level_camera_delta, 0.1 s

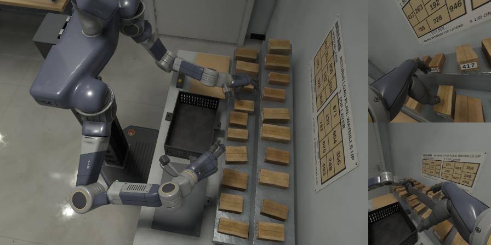R 79 959 401, 12 71 70, 86 -42 28, 96, tips 15 -12 123, 23 106 124, 6 106 125, -10 40 66, -21 39 60. L 297 1105 752, 42 91 -5, -85 37 -38, 76, tips 15 -1 124, 24 -92 126, 7 -92 125, -10 -40 66, -22 -39 59. Base. Camera 1312, 0 88 47, 100 0 0

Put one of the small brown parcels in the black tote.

Rt500500500i499500500m499500500r500500500l500500500 L501502498493483502499t500500500i500500500m500500500r500500500l500500500 B500500500
